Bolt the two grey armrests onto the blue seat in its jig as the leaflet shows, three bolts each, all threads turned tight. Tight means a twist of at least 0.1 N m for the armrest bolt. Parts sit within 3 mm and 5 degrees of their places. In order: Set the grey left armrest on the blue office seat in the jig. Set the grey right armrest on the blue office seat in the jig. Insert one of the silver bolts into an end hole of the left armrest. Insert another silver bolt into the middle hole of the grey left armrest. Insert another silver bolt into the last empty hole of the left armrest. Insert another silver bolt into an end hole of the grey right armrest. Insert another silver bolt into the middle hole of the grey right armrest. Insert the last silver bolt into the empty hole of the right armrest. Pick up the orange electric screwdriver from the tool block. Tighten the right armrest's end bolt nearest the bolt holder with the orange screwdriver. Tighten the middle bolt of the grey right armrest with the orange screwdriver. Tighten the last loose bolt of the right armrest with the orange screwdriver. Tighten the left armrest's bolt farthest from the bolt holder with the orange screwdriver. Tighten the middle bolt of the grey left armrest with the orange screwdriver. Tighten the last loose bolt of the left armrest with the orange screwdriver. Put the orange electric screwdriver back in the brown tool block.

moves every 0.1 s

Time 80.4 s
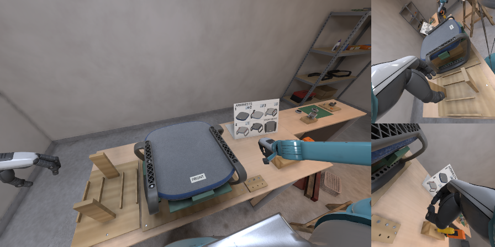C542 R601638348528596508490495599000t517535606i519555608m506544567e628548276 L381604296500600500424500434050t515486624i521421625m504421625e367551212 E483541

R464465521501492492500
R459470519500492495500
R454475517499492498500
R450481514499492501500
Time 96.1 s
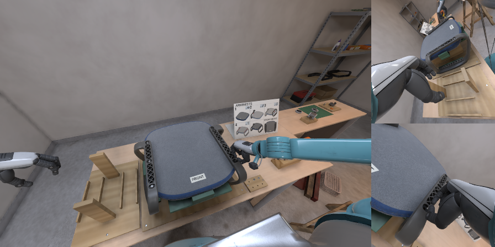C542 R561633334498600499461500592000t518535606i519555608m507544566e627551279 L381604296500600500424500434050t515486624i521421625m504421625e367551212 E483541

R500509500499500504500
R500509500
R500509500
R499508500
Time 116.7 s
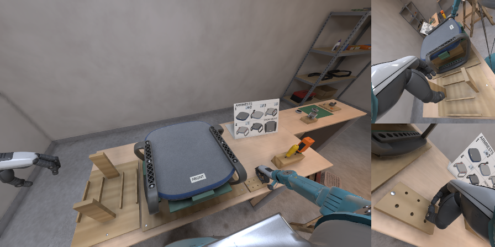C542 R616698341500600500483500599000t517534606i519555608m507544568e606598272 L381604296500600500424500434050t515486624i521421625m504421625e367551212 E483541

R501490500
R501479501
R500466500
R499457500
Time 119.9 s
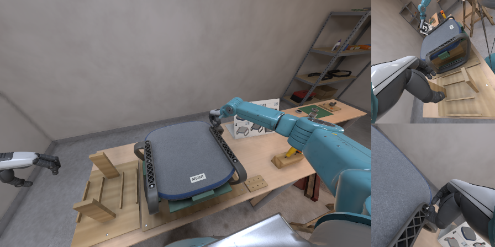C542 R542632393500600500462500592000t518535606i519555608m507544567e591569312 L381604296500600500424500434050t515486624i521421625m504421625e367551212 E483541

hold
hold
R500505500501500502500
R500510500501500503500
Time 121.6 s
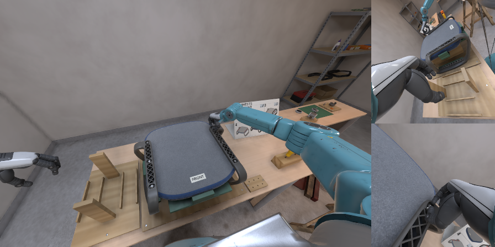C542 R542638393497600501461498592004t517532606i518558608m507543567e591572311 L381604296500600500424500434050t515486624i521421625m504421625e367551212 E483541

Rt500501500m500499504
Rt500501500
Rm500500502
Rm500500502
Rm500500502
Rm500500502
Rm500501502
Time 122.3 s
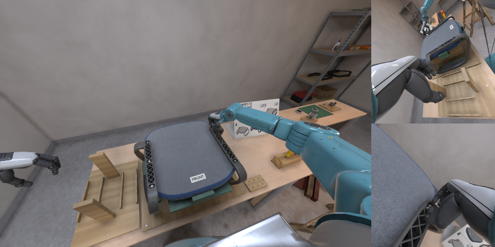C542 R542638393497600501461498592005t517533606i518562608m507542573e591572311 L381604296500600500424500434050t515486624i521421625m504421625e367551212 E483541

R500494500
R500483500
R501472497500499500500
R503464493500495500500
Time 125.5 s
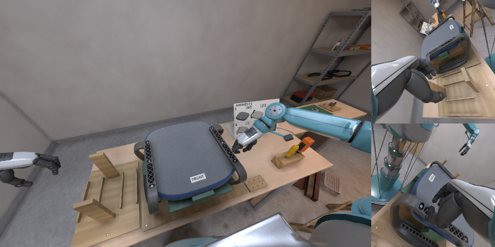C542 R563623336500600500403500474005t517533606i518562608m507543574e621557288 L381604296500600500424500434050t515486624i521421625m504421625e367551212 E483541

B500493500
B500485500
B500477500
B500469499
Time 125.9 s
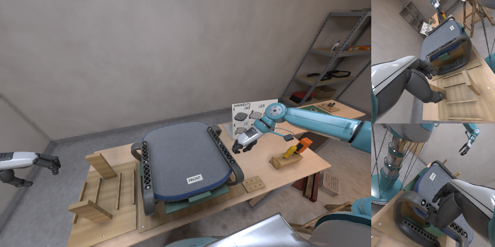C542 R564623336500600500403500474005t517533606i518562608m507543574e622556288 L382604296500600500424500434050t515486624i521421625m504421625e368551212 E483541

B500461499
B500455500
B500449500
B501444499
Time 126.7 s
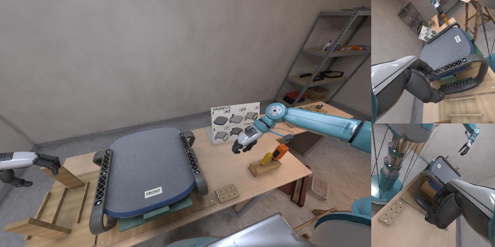C542 R563623336500600500403500474005t517533606i518562608m507543574e621556288 L381604296500600500424500434050t515486624i521421625m504421625e368551212 E483541

B500430499
B500430499
B501432499
B501434499
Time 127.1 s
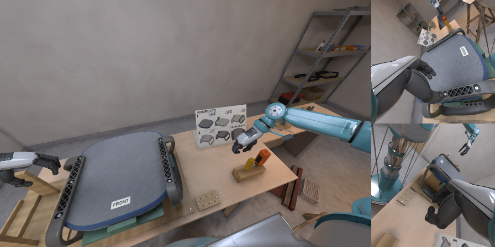C542 R563623336500600500403500474005t517533606i518562608m507543574e621556288 L381604296500600500424500434050t515486624i521421625m504421625e367551212 E483541

B500436499
B500439500
B500444500
B500450499
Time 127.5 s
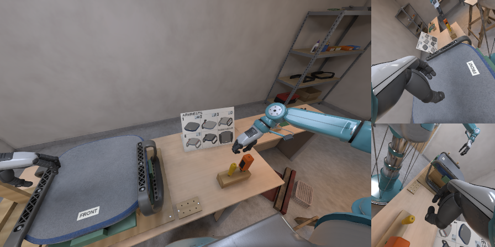C542 R563623336500600500403500474005t517533606i518562608m507543574e624556288 L381604296500600500424500434050t515486624i521421625m504421625e370551213 E483541

B500456499
B500462500
B500469500
B500476499
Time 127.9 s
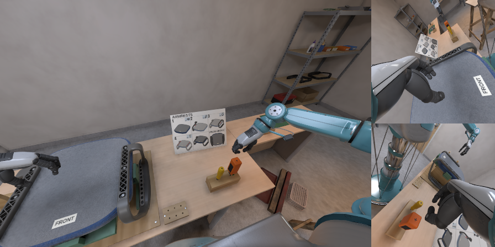C542 R563623336500600500403500474005t517533606i518562608m507543574e621556287 L381603296500600500424500434050t515486624i521421625m504421625e367551212 E483541

B500484499
B500492500
hold
hold
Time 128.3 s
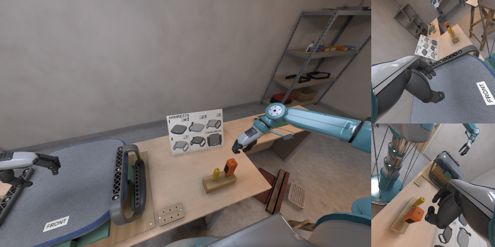C542 R563623336500600500403500474005t517533606i518562608m507543574e621556287 L381604296500600500425500434050t515486624i521421625m504421625e367551212 E483541

hold
hold
hold
Rt500499501i500501502m499500501
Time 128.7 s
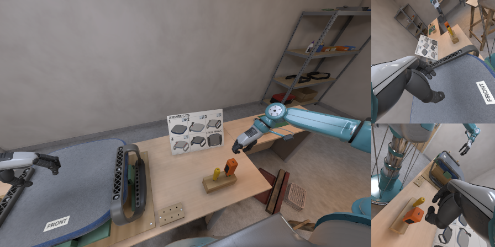C542 R563623336500600500403500474005t517533606i518562608m507543574e621556288 L381604296500600500424500434050t515486624i521421625m504421625e367551212 E483541

Rt501491510i498511512m499499512
Rt501475518i499527517m498513534
Rt499463515i503537512m498543547
Rt499466506i505529503m498554535
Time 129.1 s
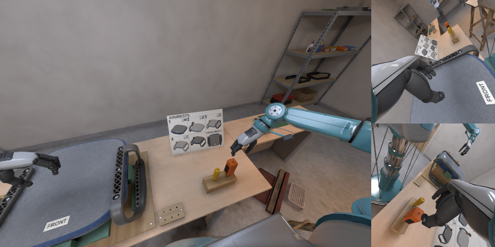C542 R563623336500600500403500474036t518515622i516583625m505548601e621556288 L381604296500600500424500434050t515486624i521421625m504421625e367551212 E483541

Rt497480499i504512499m500543514
Rt498492498i502505499m500526502
hold
Ri500499501m500502500
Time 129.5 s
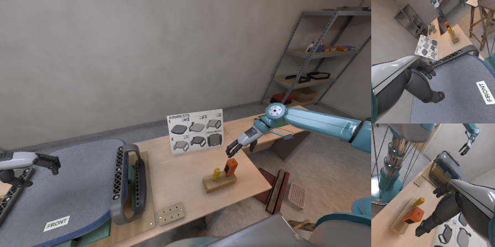C542 R563623336500600500403500474096t515488623i521605624m504604626e621556288 L381604296500600500424500434050t515486624i521421625m504421625e367551212 E483541

R499506500t500505501i500492501m500491499
R498514501500498500500t500511501i500487501m500490499
R498520502500497500500t500513501m500489500
R498522502500498500500t500513500i500495498m500488500
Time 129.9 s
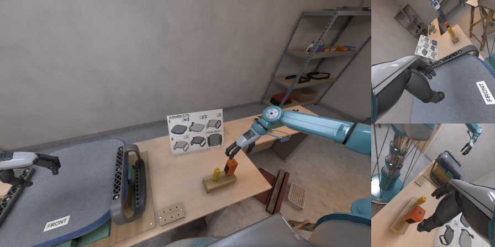C542 R563628336500600500404500472080t516498624i521592626m504594625e620559289 L381604296500600500424500434050t515486624i521421625m504421625e367551212 E483541

R497522502500498500500t500512500i500493499m500488500
R497522502500497500500t500511500i500489500m500494500
R497523502t500505500i500495500m500495500
R498523501500498500500t500504500i500495500
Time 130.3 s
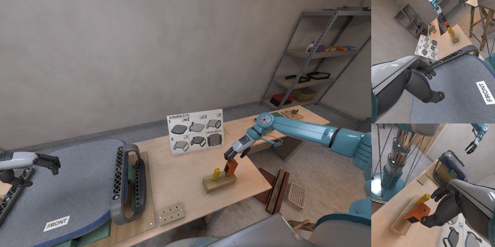C542 R561638337500600500405500469057t516511624i521583626m504583625e616565292 L381604296500600500424500434050t515486624i521421625m504421625e367551212 E483541

R498523501t500503500m500498500
R499524501501499500500t500514498i500490499m500495499
R499524501t500503500i500497500m500498500
R499524500t500497500i500502500m500501500
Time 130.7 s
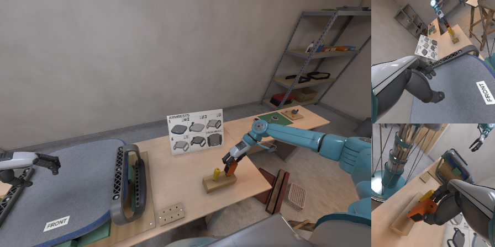C542 R561648338499600500406500467043t516520624i521576625m504578625e613570293 L381604296500600500424500434050t515486624i521421625m504421625e367551212 E483541

R500525500
R501525500m500501500
R500524500
R500522500
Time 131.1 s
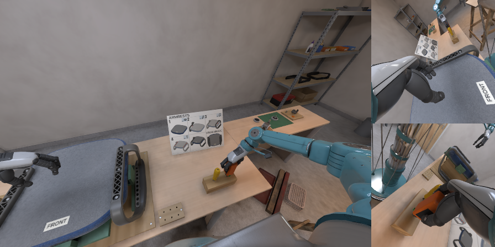C542 R561658337500600500406500467052t515514624i521580625m504580625e609576294 L381604296500600500424500434050t515486624i521421625m504421625e367551212 E483541

R500515500
R500506500
R500501500
hold
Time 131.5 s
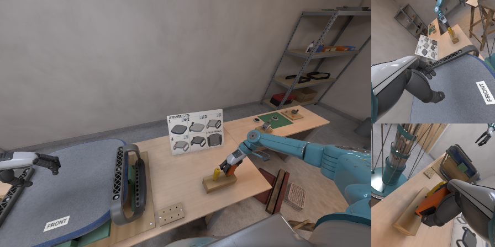C542 R561663337500600500406500467052t515514624i521580625m504580625e608578294 L381604296500600500424500434050t515486624i521421625m504421625e367551212 E483541

Rt500501500
Rt500507500i500494500m500494500
Rt500512500i500488500m500489500
Rt500501500i500498500m500498500
Rt500508498i500496499m500499499
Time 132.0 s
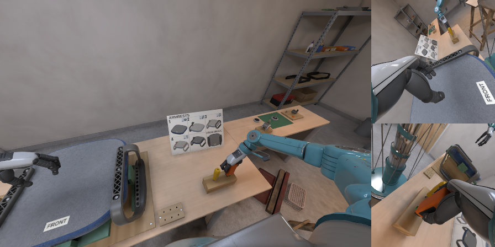C542 R561663337500600500406500467041t515519624i521574625m504575625e608578294 L381604296500600500424500434050t515486624i521421625m504421625e367551212 E483541

Rt501522495i500489497m500496498
Rt503532490i499480495m500490497
Ri499480495
Rt503531490i499478494m501488497
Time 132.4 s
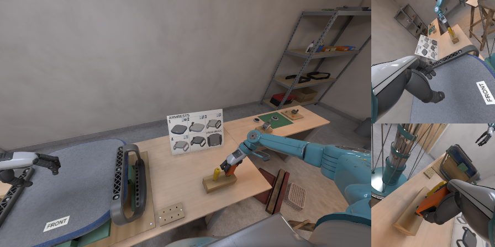C542 R561663337500600500406500467036t515523624i520573625m504574625e608578294 L381604296500600500424500434050t515486624i521421625m504421625e367551212 E483541

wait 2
R500498500m500489497
R500489500e504491502
R500478500
R500471500
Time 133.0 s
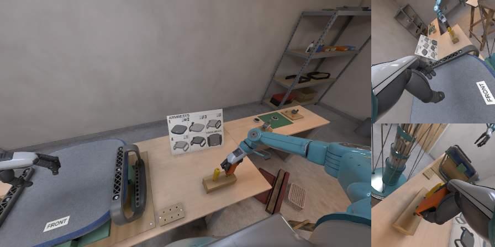C542 R561660337500600501406500467036t515522624i520573625m504573625e609575294 L381604296500600500424500434050t515486624i521421625m504421625e367551212 E483541

R500468500
R500466500
R500464500
R500458500
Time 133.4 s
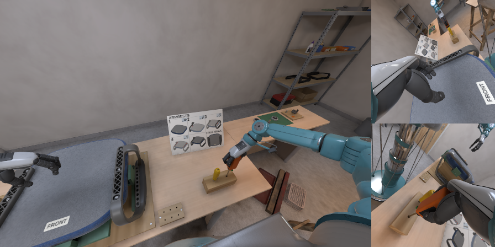C542 R561647337500600501406500467036t515522624i520573625m504573625e614568292 L381604296500600500424500434050t515486624i521421625m504421625e367551212 E483541

R500451500
R500447500
R499446500499500500500
R499446500
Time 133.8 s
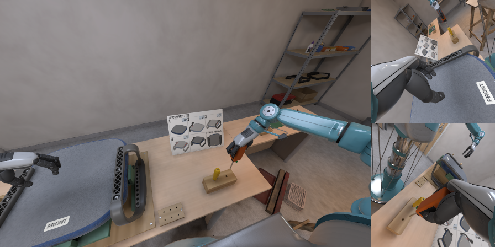C542 R561623337500600500406500467036t515522624i520573625m504573625e619559290 L381604296500600500424500434050t515486624i521421625m504421625e367551212 E483541

R500446500
R500446500
R500447500500502500500
R500454499500508500500
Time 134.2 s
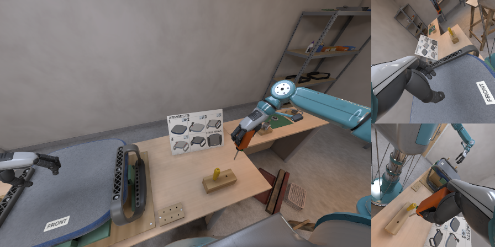C542 R561600337500600501405500468036t515522624i520573625m504573625e621553289 L381604296500600500424500434050t515486624i521421625m504421625e367551212 E483541

R500463497499513500500
R499478496499516500500
R499491496500517500500
R499498496500518501500
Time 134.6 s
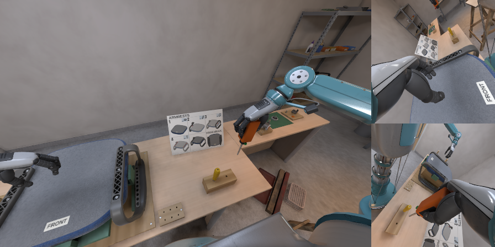C542 R561590336501600500401501490036t515522624i520573625m504573625e624548284 L381604296500600500424500434050t515486624i521421625m504421625e367551212 E483541

R500499496500518501500
R500499496500518500500
R499499496500518500500
R499499497500518500500
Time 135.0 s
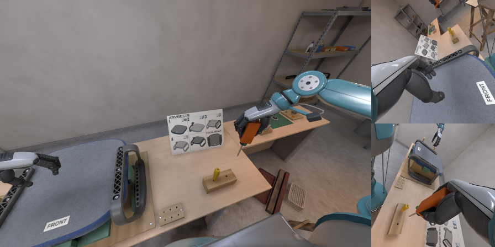C542 R560590334500600500401500517036t515522624i520573625m504573625e627543277 L381604296500600500424500434050t515486624i521421625m504421625e367551212 E483541

R500499497500516500500
R500499497500513500500e505494488
R500499498500509501500
R500498499501505501500
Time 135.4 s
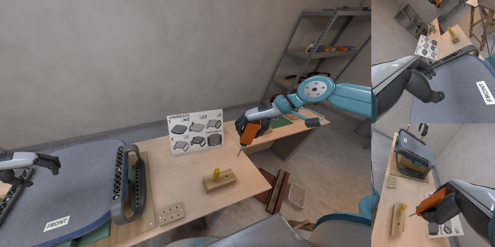C542 R560590333500600500406500535036t515522624i520573625m504573625e629540272 L381604296500600500424500434050t515486624i521421625m504421625e367551212 E483541

hold
hold
hold
B500502500
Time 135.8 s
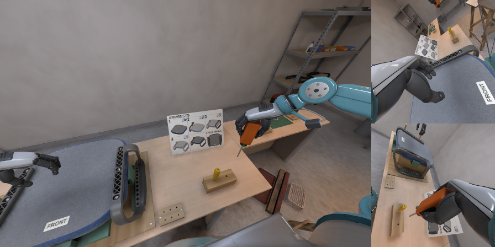C542 R560590333499600500407499538036t515522624i520573625m504573625e629539271 L381604296500600500424500434050t515486624i521421625m504421625e367551212 E483541

B500508500
B500516500
R497499499 B500524500
R497498499500500499500 B500532501
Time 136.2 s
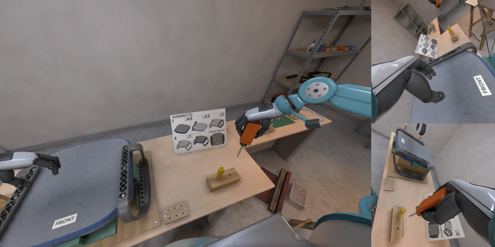C542 R560590333499600500407499538036t515522624i520573625m504573625e631539272 L381604296500600500425500434050t515486624i521421625m504421625e369551213 E483541

B500539501
B500546500
B500552500
R498499499 B500557501
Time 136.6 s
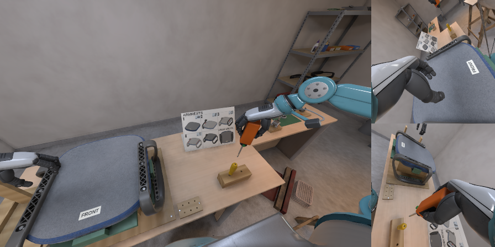C542 R560590333500600500407500538036t515522624i520573625m504573625e632539273 L381604296500600500425500434050t515486624i521421625m504421625e370551213 E483541

B500561501
B500564501
B500567501
B500569501
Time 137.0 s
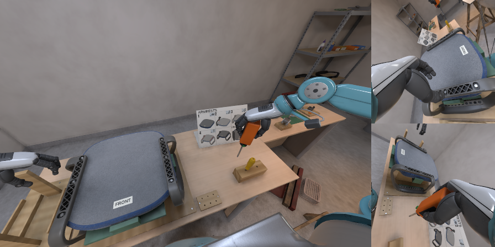C542 R560590333500600500407500538036t515522624i520573625m504573625e629539272 L381604296500600500424500434050t515486624i521421625m504421625e367551212 E483541

B499570501
B499569501
B500568500
B500565500
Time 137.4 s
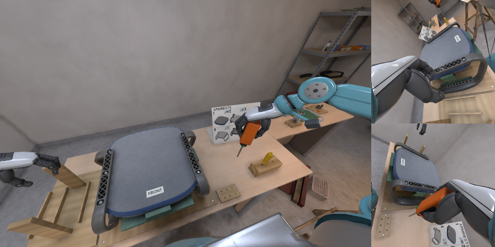C542 R560590333500600500407500538036t515522624i520573625m504573625e633540273 L381604296500600500424500434050t515486624i521421625m504421625e371551213 E483541

B500562501
B500558501
B500553501
B500548501
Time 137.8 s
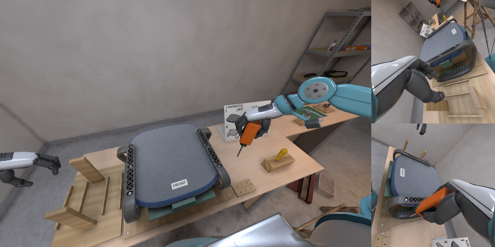C542 R560590333500600500407500538036t515522624i520573625m504573625e632540273 L382604296500600500424500434050t515486624i521421625m504421625e370551213 E483541

B500541500
B500534500
B500527500
B500519500
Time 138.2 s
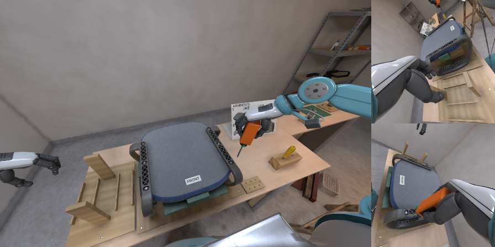C542 R560590333500600500407500538036t515522624i520573625m504573625e631539272 L382604296500600500424500434050t515486624i521421625m504421625e369551213 E483541

B500510500
hold
hold
hold
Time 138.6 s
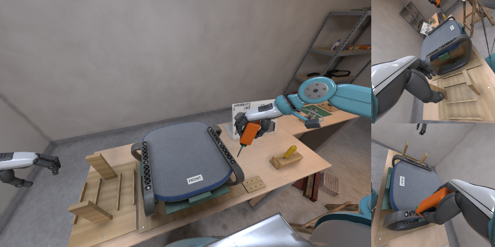C542 R560590333500600500407500538036t515522624i520573625m504573625e629540272 L381604296500600500424500434050t515486624i521421625m504421625e367551212 E483541

hold
hold
R496507499
R493515498
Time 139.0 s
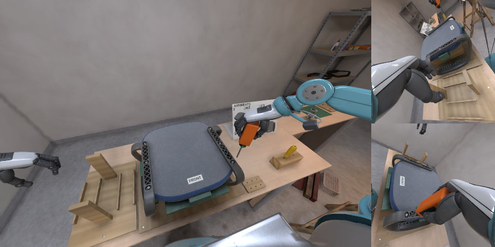C542 R559592333500600500407500538036t515522624i520573625m504573625e629540272 L381604296500600500424500434050t515486624i521421625m504421625e367551212 E483541

R491517498
R492514498
R495508498
hold
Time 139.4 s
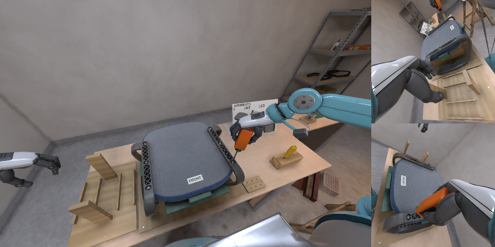C542 R557597332500600500407500538036t515522624i520573625m504573625e629541274 L381604296500600500424500434050t515486624i521421625m504421625e367551212 E483541

hold
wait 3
R501500500
R502502501
R501504501
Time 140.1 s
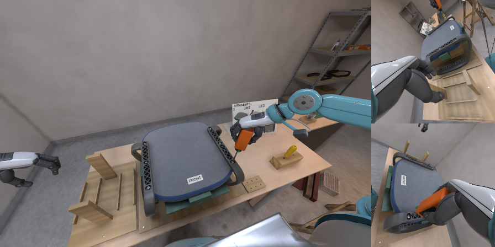C542 R557598332500600500407500538036t515522624i520573625m504573625e629541274 L381604296500600500424500434050t515486624i521421625m504421625e367551212 E483541

R500506500
R500509500
R500513500
R501513499
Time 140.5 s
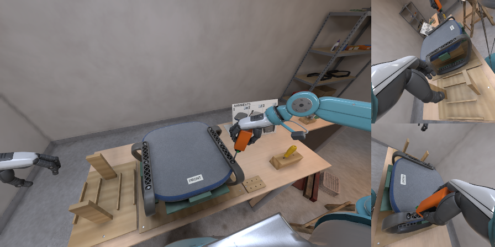C542 R557600333500600501407499538036t515522624i520573625m504573625e629542275 L381604296500600500424500434050t515486624i521421625m504421625e368551213 E483541

hold
hold
hold
hold
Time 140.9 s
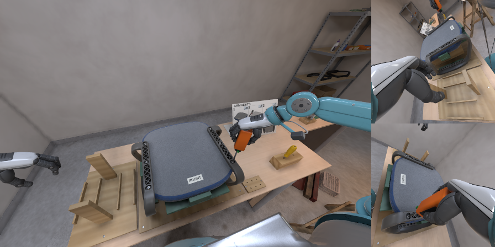C542 R557600333500600501407499538036t514522624i520573625m504573625e629542275 L381604296500600500424500434050t515486624i521421625m504421625e368551213 E483541

hold
hold
hold
hold
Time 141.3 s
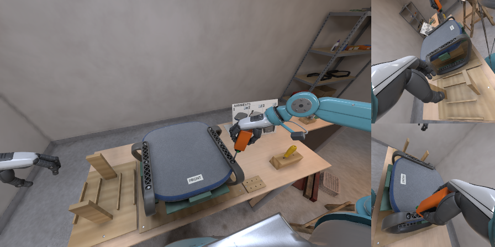C542 R557600333500600501407499538036t514522624i520573625m504573625e629542275 L381604296500600500424500434050t515486624i521421625m504421625e368551213 E483541

hold
hold
hold
hold
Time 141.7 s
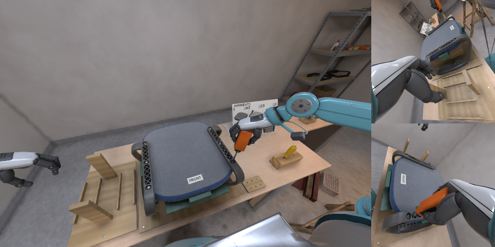C542 R557600333500600501407499538036t514522624i520573625m504573625e629542274 L381604296500600500424500434050t515486624i521421625m504421625e368551213 E483541

hold
hold
hold
hold
